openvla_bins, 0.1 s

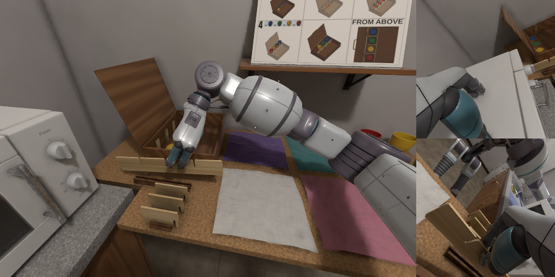R -89 68 496, -40 73 56, -21 52 -83, 0, tips 21 47 152, 33 65 154, 6 67 154. L -487 19 191, 0 85 52, 20 51 -84, 119, tips 21 14 152, 30 -130 154, 6 -130 154. Base. Head -12 31. Camera 1329, 0 -85 -52

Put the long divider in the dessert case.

136 123 123 127 130 129 0 128 128 128 128 128 128 128 128 128 128 128 128 128 128 128 255 128 128 128 128 128 128 128 128 128 128 128 128 128 128
